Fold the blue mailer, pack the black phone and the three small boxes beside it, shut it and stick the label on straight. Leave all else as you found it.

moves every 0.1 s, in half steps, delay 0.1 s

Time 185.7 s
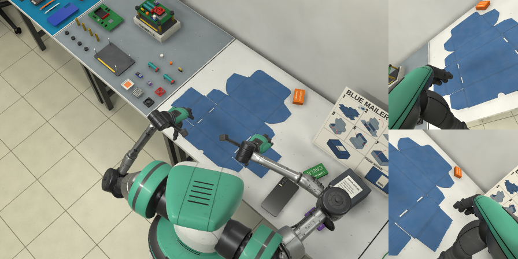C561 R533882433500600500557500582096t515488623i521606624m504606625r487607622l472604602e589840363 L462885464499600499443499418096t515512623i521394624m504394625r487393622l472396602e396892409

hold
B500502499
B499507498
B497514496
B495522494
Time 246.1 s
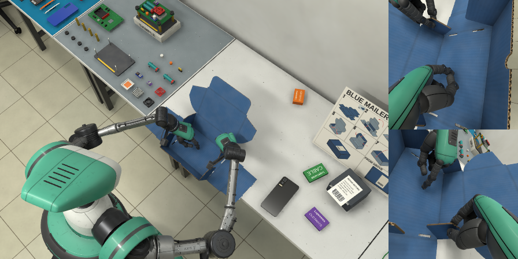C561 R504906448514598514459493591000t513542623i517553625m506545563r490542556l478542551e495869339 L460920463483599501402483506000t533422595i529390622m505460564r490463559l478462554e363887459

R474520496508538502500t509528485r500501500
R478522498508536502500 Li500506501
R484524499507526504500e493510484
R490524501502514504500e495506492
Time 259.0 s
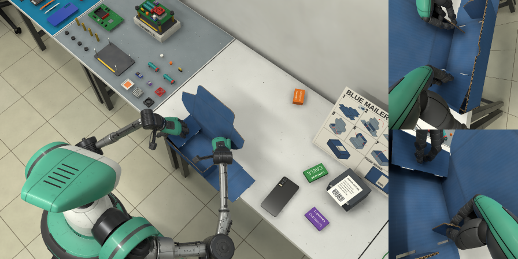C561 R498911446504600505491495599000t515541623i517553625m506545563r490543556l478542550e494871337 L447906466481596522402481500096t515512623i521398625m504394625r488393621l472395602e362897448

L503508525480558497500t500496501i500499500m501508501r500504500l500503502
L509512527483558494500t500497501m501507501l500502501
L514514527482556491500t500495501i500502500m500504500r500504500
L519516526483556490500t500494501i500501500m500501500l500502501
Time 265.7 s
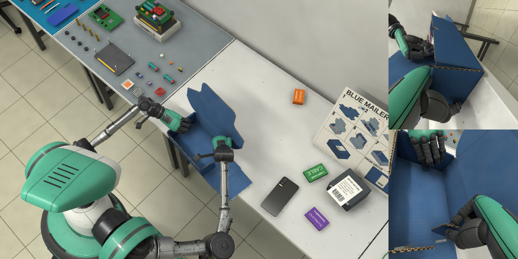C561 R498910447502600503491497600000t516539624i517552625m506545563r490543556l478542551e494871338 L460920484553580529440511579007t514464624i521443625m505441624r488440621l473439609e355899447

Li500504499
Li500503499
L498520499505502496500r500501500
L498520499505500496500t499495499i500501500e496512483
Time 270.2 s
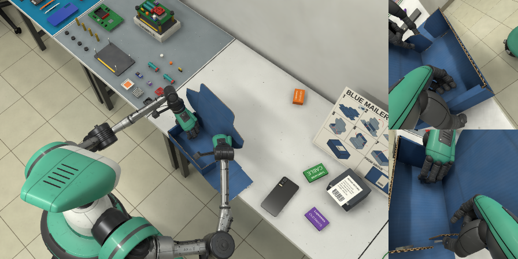C561 R498906447502600503491497600016t515524625i515569625m507543570r490541564l479539561e495870339 L460920478490599512434484574054t515488624i521420625m504418625r487418622l473415610e380883456

R500434493m500500502r500500501 Li501487501
R501444479501506503500m500501502l500501499 Li501486500
R507464458507520511500l500501497 Lm500498501
R512484435515534518500 Li501486500
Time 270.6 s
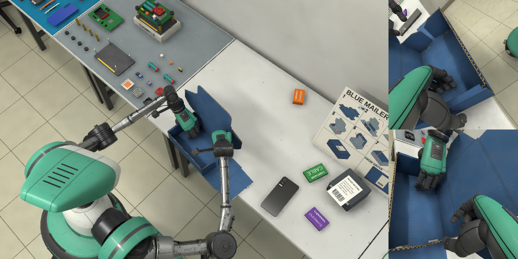C561 R498893444501600504494496600017t515524625i515569626m507543574r490541566l479539563e497866338 L460920478490599512434484574055t515488624i521420625m504417625r487418622l473415610e380883456

R515496422517542522500e498496386
R515498418519544523500l500500499 Li501485500
R514498420518544525500 Lt499500500
R513500419518544525500 Lm499499501
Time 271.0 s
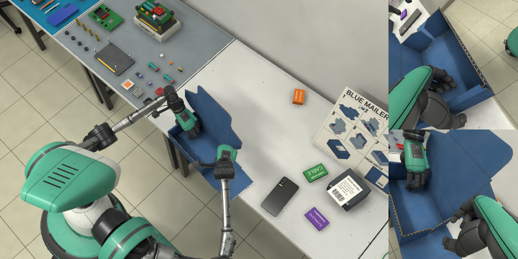C561 R500891428489598518524485596017t515524625i515569626m507543574r490541566l479540560e497865317 L460920478490599512434484574054t515488624i521420625m504417625r487418622l473415610e380883456

R514500417519544523500 Li501484499
R511500432516536519500
R506500464 Li501483499
R504502493501506506500 Lm500499501
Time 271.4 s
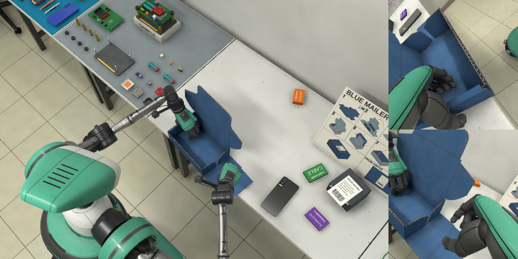C561 R501890414482593533551479584017t515524625i515569626m507543574r490541566l478540560e492856294 L460920478490599512434484574055t514488624i521419625m504417625r487418622l473415610e380883456

R502502504
Lt501500500
Lm500500501
Rt500497501i500505501m499500504r500499501
Rt500487502i500514502m499504520r500496510l501498503
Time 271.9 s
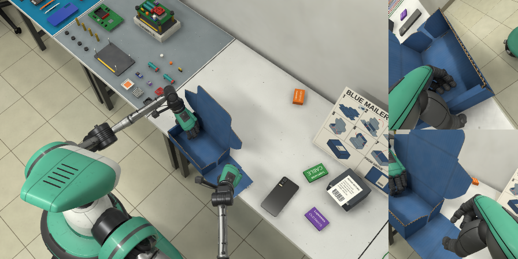C561 R501890414482592533552480583017t515524625i515569626m507543574r490541566l478540560e491854292 L460920478490599512434484574056t515488624i521418625m504417625r487418622l473415610e380883456

Rt500474501i501527501m497525543r498509538l502497521
Rt500469498i503527499m497549546r497541554l498520544
Rt500476496i506522496m498558530r496560545l491554542
Ri505511497m501541509r499551520l491566521 Lm500500501
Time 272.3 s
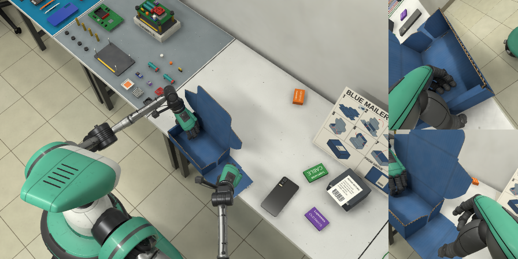C561 R501890414481592533551480583063t515501626i516595627m503564616r489547603l480537583e491854293 L460920478490599512434485574056t515488624i521418625m504418625r487418622l473415610e380883456

Rm501520500r500533501l496543501
Rr501516498l500520493
Rr500509498
Li500487500
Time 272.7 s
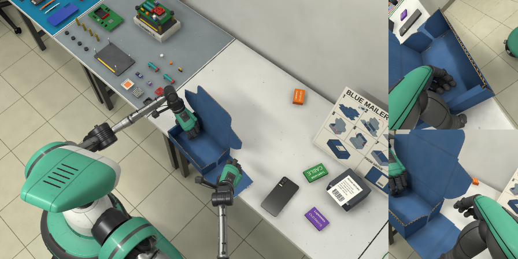C561 R501890414482592533551480583096t515488623i521605624m504605625r487603622l472598605e491854293 L460920478490599512434485574056t515488624i521417625m504418625r487418622l473415610e380883456

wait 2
Li500488500
Lt500499500
hold
Li500489500
hold
Lm500500499
hold
Li499489499
hold
Li500490499
hold
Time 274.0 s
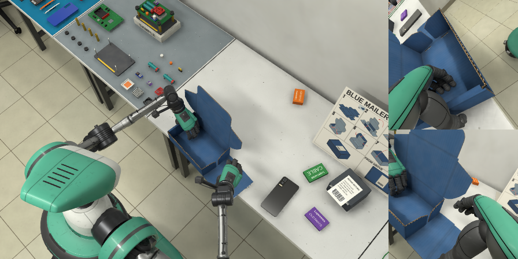C561 R501890414482593533551480583096t515488623i521605624m504606625r487607621l472604603e491854293 L460920478490599511435485574056t515488624i521417625m504418625r487418622l473415610e380883456

hold
Li500491500
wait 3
Li500492501
hold
Lt499500501
hold
hold
Lt501500500i500493500r500501500
Lt501495499i500501500m500501500r500505500l500505500
Lt501489499i500505500m500503500l500506500
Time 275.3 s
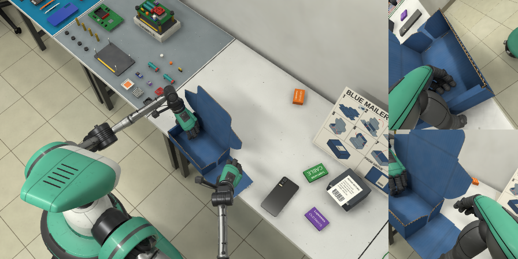C561 R501890414482593533551480583096t515488623i521605624m504606625r487607621l472604603e491854293 L460920478490599511434485574057t514490625i521417626m504418625r487418622l473415610e380883456

Lt501484498i500508500m500504500
Lt501490499i500506500m500502500
Lt500496500i500504500
Lt500499500i500503500m500498500
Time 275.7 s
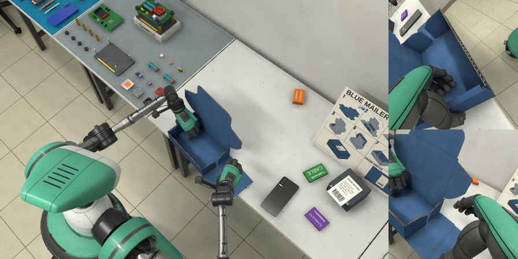C561 R501890414482592533551480583096t515488623i521605624m504606625r487607621l472604603e491854293 L460920478490599511434485574049t515483624i521418625m504421625r487422622l473421610e380883456

Lt500501500i500502500
Lt500502500i500501500m500498500
Lt500502500
R500502504
R495502504501498503500 Lt500501501i500500501
